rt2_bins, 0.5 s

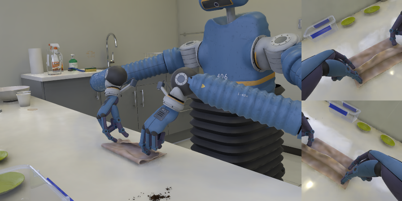R 645 -52 32, -20 34 -92, 98 5 -19, 17, tips 17 18 145, 15 66 142, 6 33 77, -9 32 70. L 635 138 31, -17 -35 -92, -98 -5 19, 16, tips 16 -18 145, 15 -66 142, 6 -33 78, -9 -31 70. Camera 1171 830 344, -60 -78 -18, -79 61 -5

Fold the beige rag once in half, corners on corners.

0 89 126 126 127 143 128 196 128 126 128 128 130 128 128 127 129 128 128 128 89 126 126 126 144 129 192 128 131 128 128 126 128 128 128 128 128 128 128
